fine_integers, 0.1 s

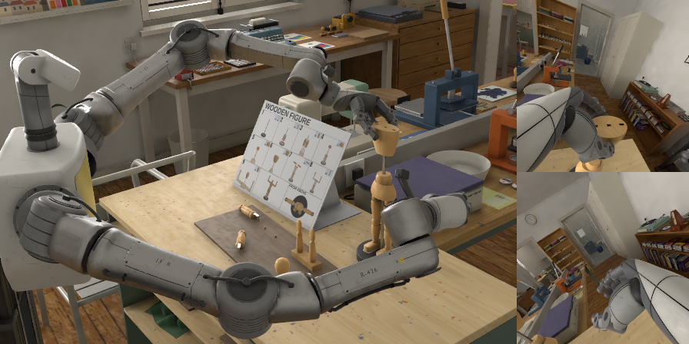R 872 -155 281, 14 91 -39, 99 -15 0, 39, tips 14 23 134, 26 78 136, 7 78 135, -11 43 71. L 837 106 353, 34 -69 -64, -89 -45 0, 42, tips 14 -21 134, 26 -80 136, 7 -79 135, -11 -47 60. Base. Camera 328 -1374 939, 12 91 -40, 99 -15 -5
87191,-15499,28076,-16328,-14027,-10831,3859,1403,2302,13423,2575,7779,13565,657,7784,13517,-1071,4338,7140,83722,10616,35328,21250,-13067,9986,4191,1376,-2133,13411,2551,-7991,13565,676,-7897,13522,-1086,-4695,6038,0,0,0

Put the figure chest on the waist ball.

87214,-15492,28063,-16328,-14028,-10833,3862,1436,2304,13427,2578,7864,13498,655,7787,13514,-1074,4359,7144,83683,10627,32562,21281,-13077,9965,2716,1478,-4040,13009,2405,-6931,13376,649,-7126,13235,-1084,-4702,6041,3,-1,4
